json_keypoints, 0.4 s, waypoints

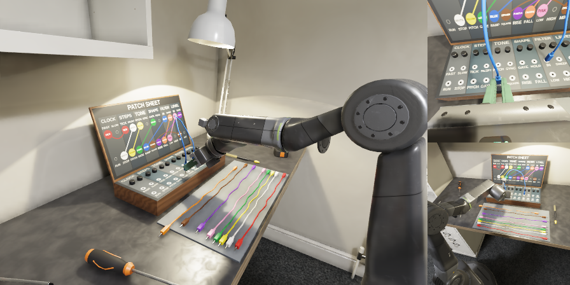R 698 101 842, 65 34 -68, 46 -89 -1, 10. Camera 66 427 1183, 78 -52 -33, -54 -84 5
{"arm": {"points": [620.5, 59.9, 923.4, 691.3, 114.5, 842.0, 705.1, 88.0, 841.8]}}

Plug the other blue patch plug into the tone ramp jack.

{"arm": {"points": [634.9, 67.3, 920.9, 708.2, 117.9, 839.9, 717.5, 100.2, 839.7]}}
